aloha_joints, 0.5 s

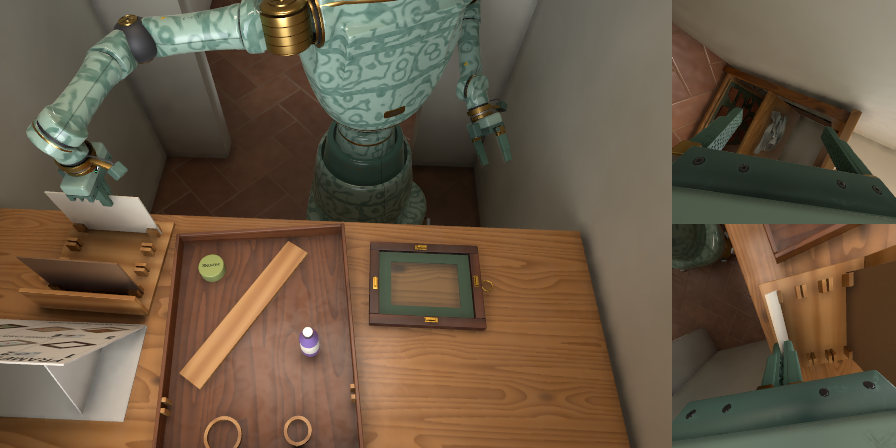R joints 112 116 -93 86 125 -120 -52, 208 -705 954, 0 -1 -100, 89 -46 0, 2. L joints -40 22 -10 124 -34 -30 -24, 295 265 704, 82 2 -57, 57 2 82, 110. Torso joints 274. Base. Camera 916 -476 1800, -47 19 -86, 39 92 -1
[-0.698, 0.389, -0.177, 2.169, -0.591, -0.516, -0.415, 1.00, 1.949, 2.023, -1.618, 1.502, 2.183, -2.097, -0.899, 0.02, 0.274, 0.000, 0.000, 0.000]

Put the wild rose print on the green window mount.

[-0.697, 0.389, -0.177, 2.168, -0.590, -0.516, -0.415, 1.00, 1.809, 2.007, -1.407, 1.566, 2.337, -2.240, -0.735, 0.00, 0.274, 0.000, 0.000, 0.000]
